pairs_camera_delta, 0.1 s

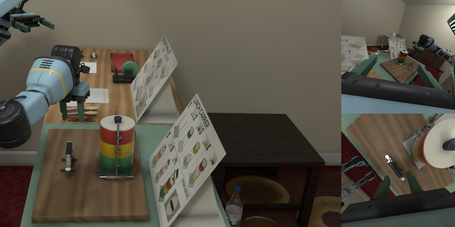R -310 11 1592, 0 86 50, 97 12 -21, 45. L -519 -340 1977, 74 39 -55, -65 22 -72, 110. Base. Camera 883, 8 -91 -41

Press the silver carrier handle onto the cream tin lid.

R: position x=-12 y=+25 z=+9 rotation rx=-2.2 ry=-9.1 rz=-2.2 | L: position x=+0 y=+0 z=+0 | base forward=+0 left=+0 turn_left=+0.0
